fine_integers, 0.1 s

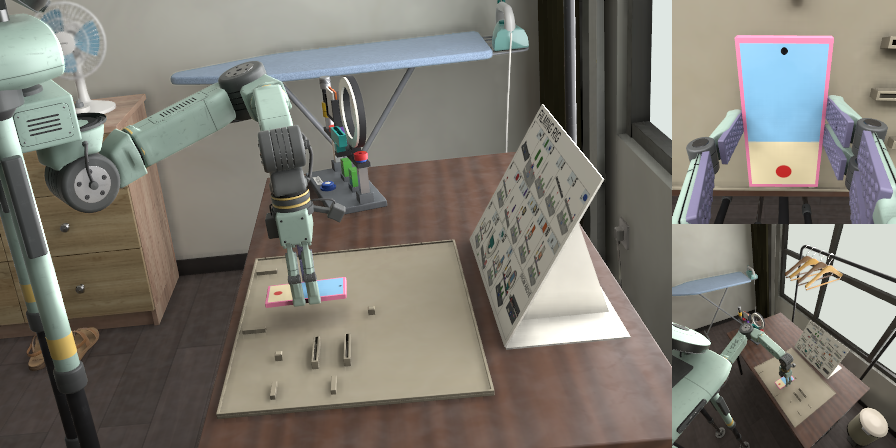R 495 -347 845, 3 -2 -100, -47 -88 1, 67. Base. Camera -23 -1596 1497, 39 84 -38, 88 -46 -11
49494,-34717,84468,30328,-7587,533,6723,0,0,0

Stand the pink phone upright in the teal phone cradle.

53216,-31833,87168,30092,-7256,2252,5719,4,2,-1
